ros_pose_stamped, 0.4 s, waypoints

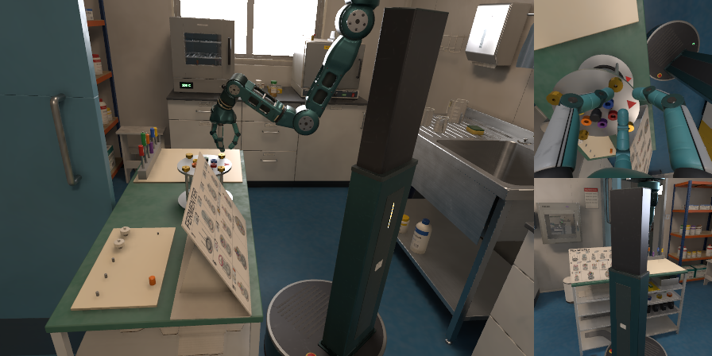R 396 265 211, -5 1 -100, -98 -17 5, 33, tips 0 -24 153, 21 12 152, -22 12 153. Base. Camera -578 985 655, 65 -63 -43, -68 -73 5
pose: {position: {x: 0.3964, y: 0.2649, z: 0.2111}, orientation: {x: 0.766, y: -0.642, z: -0.022, w: 0.015}}
gripper: {position: 0.0328}
thumb: {thumb_x: 0.0000, thumb_y: -0.0243, thumb_z: 0.1526}
index: {index_x: 0.0215, index_y: 0.0124, index_z: 0.1523}
middle: {middle_x: -0.0216, middle_y: 0.0125, middle_z: 0.1526}
base: {forward: 0.0000, left: 0.0000, turn_left: 0.000}

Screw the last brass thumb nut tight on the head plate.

pose: {position: {x: 0.4096, y: 0.2682, z: 0.2035}, orientation: {x: 0.841, y: -0.541, z: -0.001, w: 0.001}}
gripper: {position: 0.0326}
thumb: {thumb_x: 0.0000, thumb_y: -0.0239, thumb_z: 0.1525}
index: {index_x: 0.0216, index_y: 0.0120, index_z: 0.1523}
middle: {middle_x: -0.0216, middle_y: 0.0121, middle_z: 0.1526}
